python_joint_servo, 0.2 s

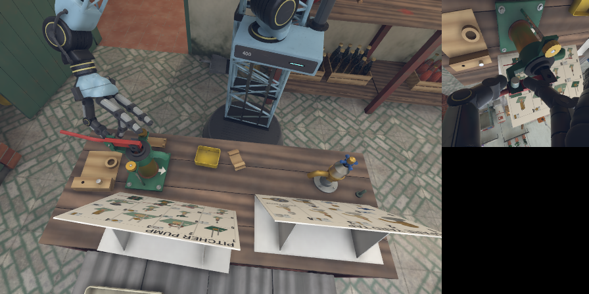R joints 43 38 -3 99 -127 -53 2, 675 -379 202, 48 39 -79, -19 92 33, 28, tips 0 -27 175, 30 118 163, 0 24 178, -30 116 164. Torso joints 530. Base. Camera 964 27 780, -50 -10 -86, -27 96 5
arm.servo_j([0.754, 0.658, -0.047, 1.733, -2.223, -0.920, 0.033])
arm.gripper.move(0.028)
arm.move_thumb(0.000, -0.027, 0.175)
arm.move_index(0.030, 0.118, 0.163)
arm.move_middle(0.000, 0.024, 0.178)
arm.move_ring(-0.030, 0.116, 0.164)
torso.move(0.530)
base.move(0.000, 0.000, 0.000)

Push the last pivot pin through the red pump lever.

arm.servo_j([0.761, 0.652, -0.049, 1.746, -2.221, -0.921, 0.021])
arm.move_index(0.030, 0.124, 0.157)
arm.move_ring(-0.030, 0.124, 0.158)
